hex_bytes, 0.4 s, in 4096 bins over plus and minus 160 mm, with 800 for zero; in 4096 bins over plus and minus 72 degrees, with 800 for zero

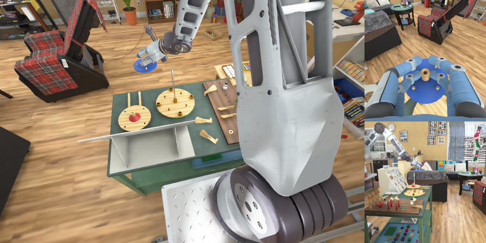R -187 390 641, -74 53 41, 47 -1 88, 12, tips 18 -14 147, 18 14 147, -18 16 147, -18 -16 147. Base. Camera 703, 0 82 57, 100 0 0

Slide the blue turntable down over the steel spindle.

5C69AF3EB8218037E9E808008008008008008008007E37F080081A7EF800800800
